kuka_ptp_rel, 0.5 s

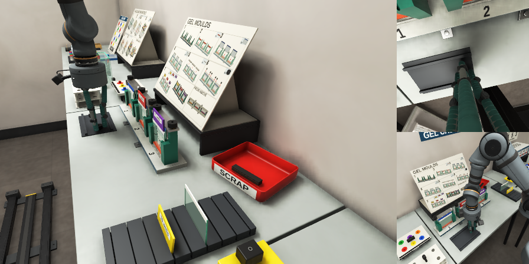R joints -5 -27 36 133 -4 12 -1, 450 158 23, 0 0 -100, 50 -87 0, 23. Torso joints 751. Base. Camera 410 -656 399, 40 79 -47, 90 -44 2

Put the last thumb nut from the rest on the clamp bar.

PTP_REL {A1 0.96, A2 -0.74, A3 -8.18, A4 -4.06, A5 -3.23, A6 14.08, A7 -13.90}
GRIP(14.2)
